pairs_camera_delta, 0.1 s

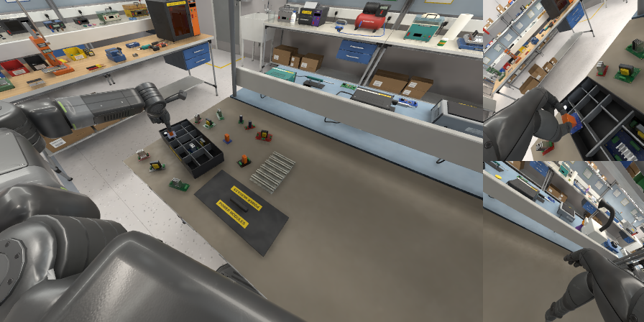R 536 75 255, 1 64 77, 79 -48 39, 96, tips 15 -12 123, 21 106 124, 4 106 125, -13 107 122, -28 104 102. L -324 -148 716, 0 63 78, 51 67 -54, 5, tips 15 -34 124, 15 -64 125, 6 -45 63, -10 -42 56, -22 -42 51. Base. Head 23 49. Camera 1422, -1 -65 -76

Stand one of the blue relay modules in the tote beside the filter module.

R: position x=+0 y=+0 z=+0 | L: position x=-27 y=-8 z=+15 rotation rx=-0.6 ry=-6.5 rz=-6.9 grip=-5 thumb thumb_x=+1 thumb_y=-15 thumb_z=-4 index index_x=+2 index_y=+14 index_z=-4 middle middle_x=+0 middle_y=+0 middle_z=+0 ring ring_x=+0 ring_y=+0 ring_z=+1 little little_x=+0 little_y=+0 little_z=+0 | base forward=+0 left=+0 turn_left=+0.0 | head pan=+0.0 tilt=-0.1
